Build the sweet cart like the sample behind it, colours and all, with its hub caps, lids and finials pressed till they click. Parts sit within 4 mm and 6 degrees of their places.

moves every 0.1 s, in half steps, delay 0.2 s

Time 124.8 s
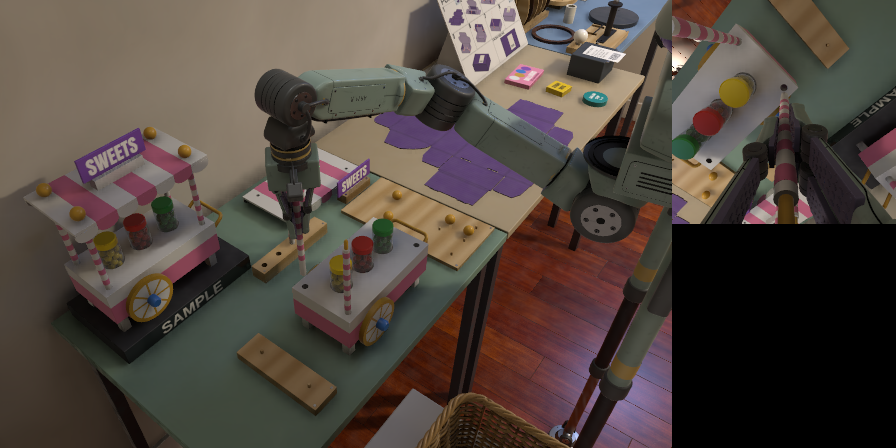C541 R479668437500600501401500490009e544637491

hold
hold
hold
R500500500
R500504500499500502500
R500508500
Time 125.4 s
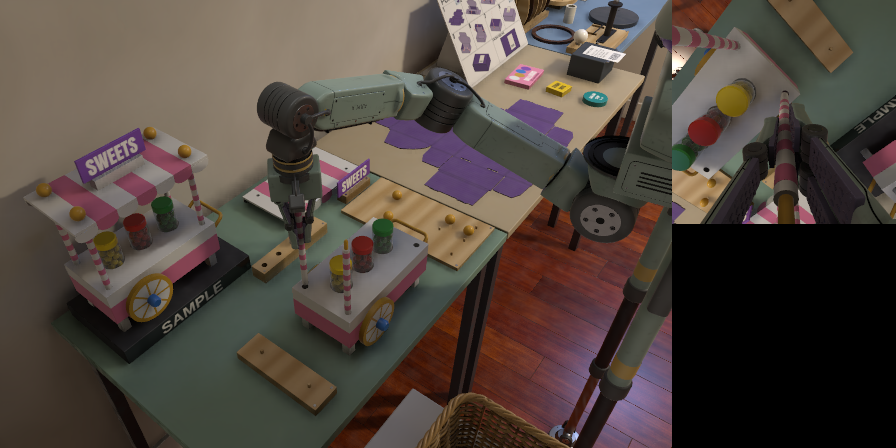C541 R479671437501600500401501490009e544638492

R500510500
R500510500
R500510500
R500510500
R500510500
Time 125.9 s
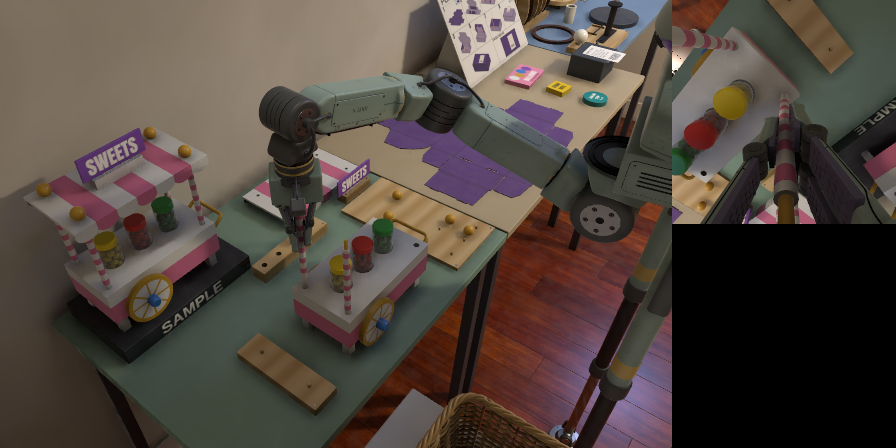C541 R479673437500600500401500490009e544639493

R500512500
R500510500
R500510500
R500510500
R500510500
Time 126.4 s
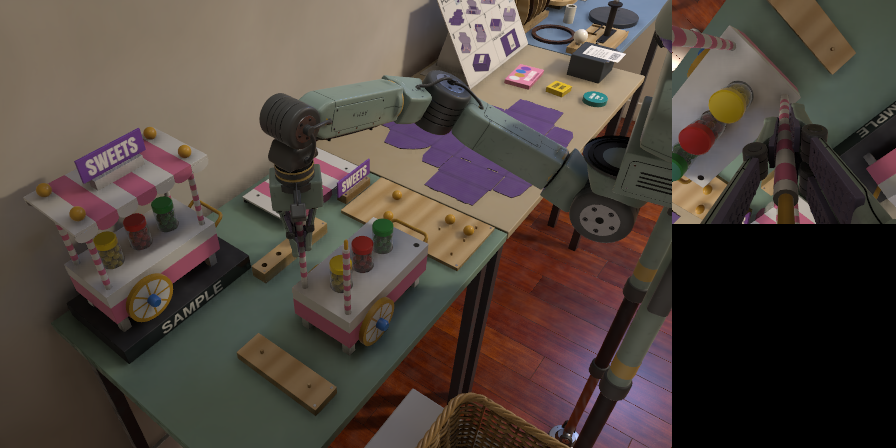C541 R479676437500600500401500490009e544641494

R500510500
R500510500
R500510500
R500510500
R500510500
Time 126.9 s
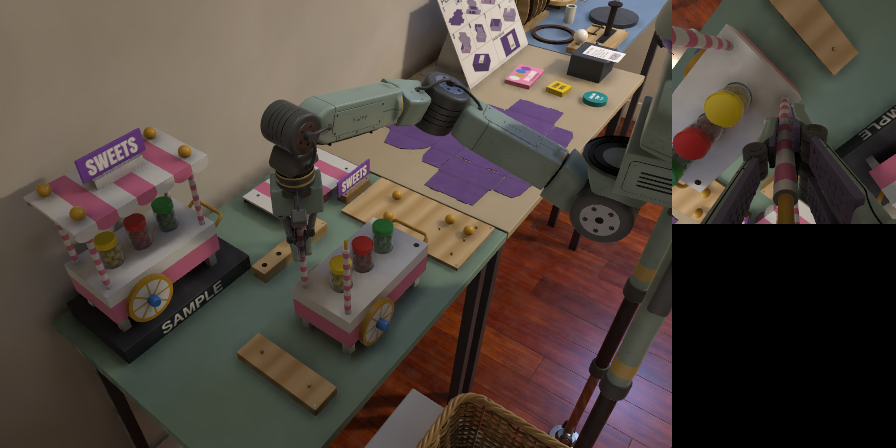C541 R479679437500600500401500490009e544642495

R500510500
hold
hold
R500500500
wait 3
R500500500500500500517
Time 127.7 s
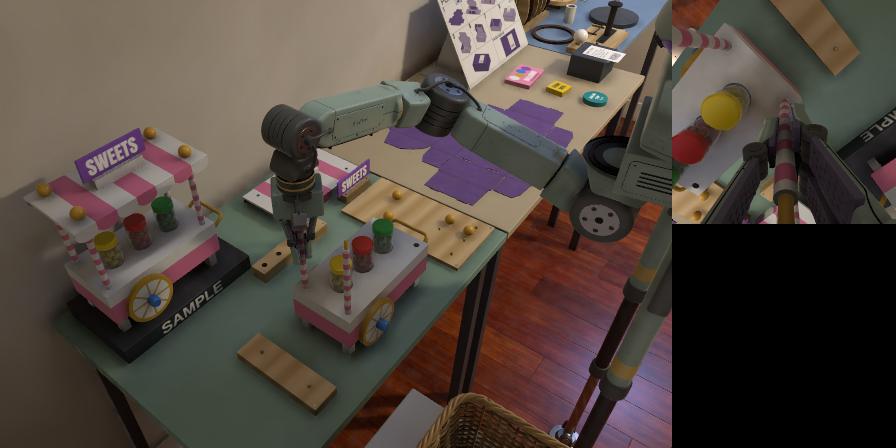C541 R479680437500600500401500490009e544643495

hold
hold
hold
hold
hold
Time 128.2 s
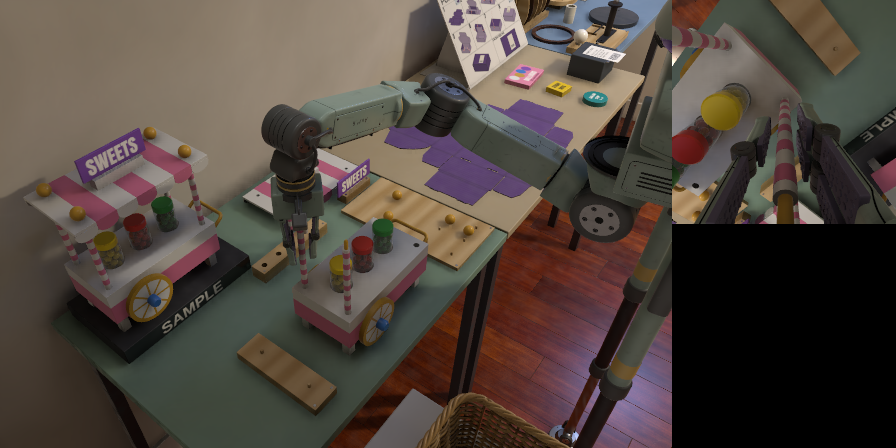C541 R479680437500600500401500490026e544643495

R500494500
R500482500
R500466500
R500448500
R498434499
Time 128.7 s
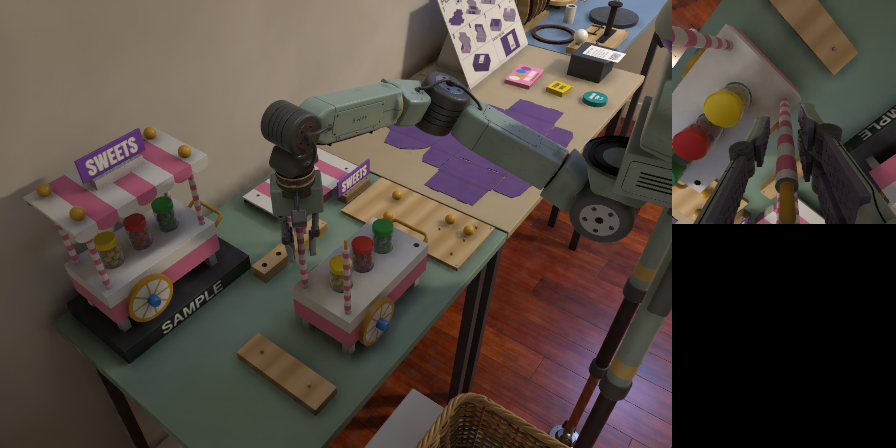C541 R479676437500600500401500490026e544641494

R501432498
R500434500502500501503
R499438502
R497446510500500500500
R489468532
